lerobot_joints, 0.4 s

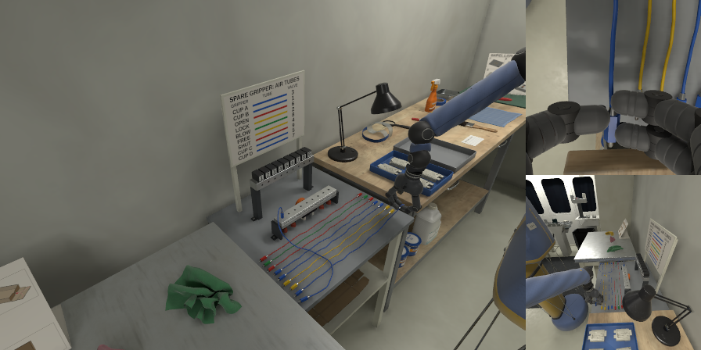R joints 81 64 -118 119 -56 -27 144, 555 -417 60, 12 -2 -99, 99 -9 12, 2, tips 0 -15 158, 15 7 161, -15 13 160. Torso joints 937. Base. Camera 176 684 941, 63 -55 -54, -69 -72 -7
{"j1.pos": 81.5, "j2.pos": 63.7, "j3.pos": -118.4, "j4.pos": 118.9, "j5.pos": -56.0, "j6.pos": -26.7, "j7.pos": 144.5, "grip.pos": 1, "thumb_x.pos": 0.0, "thumb_y.pos": -14.6, "thumb_z.pos": 158.3, "index_x.pos": 15.2, "index_y.pos": 7.2, "index_z.pos": 160.8, "middle_x.pos": -15.2, "middle_y.pos": 12.5, "middle_z.pos": 160.4, "t1.pos": 937.4, "forward.pos": 0.0, "left.pos": 0.0, "turn_left.pos": 0.0}

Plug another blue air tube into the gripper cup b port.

{"j1.pos": 82.0, "j2.pos": 68.8, "j3.pos": -116.4, "j4.pos": 121.9, "j5.pos": -50.5, "j6.pos": -26.1, "j7.pos": 139.8, "grip.pos": 0, "thumb_x.pos": 0.0, "thumb_y.pos": -5.6, "thumb_z.pos": 153.3, "index_x.pos": 15.2, "index_y.pos": -0.8, "index_z.pos": 155.7, "middle_x.pos": -15.2, "middle_y.pos": 4.5, "middle_z.pos": 156.4, "t1.pos": 937.4, "forward.pos": -0.1, "left.pos": -0.1, "turn_left.pos": -0.1}
